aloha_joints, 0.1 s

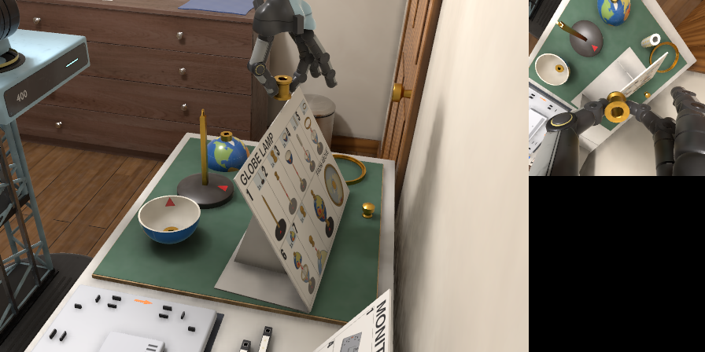R joints 3 25 7 102 -3 50 -34, 716 36 334, 5 2 -100, 77 64 5, 21, tips 0 -24 175, 30 98 176, 0 21 177, -30 98 176. Torso joints 563. Base. Camera 874 -937 745, -16 82 -54, 98 21 3
[0.054, 0.442, 0.130, 1.786, -0.050, 0.869, -0.602, 0.14, 0.000, -0.024, 0.175, 0.030, 0.098, 0.176, 0.000, 0.021, 0.177, -0.030, 0.098, 0.176, 0.563, 0.000, 0.000, 0.000]

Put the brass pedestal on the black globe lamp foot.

[0.022, 0.361, 0.110, 1.925, -0.036, 0.816, -0.478, 0.04, 0.000, -0.010, 0.170, 0.030, 0.098, 0.176, 0.000, 0.002, 0.170, -0.030, 0.098, 0.176, 0.563, 0.000, 0.000, 0.000]
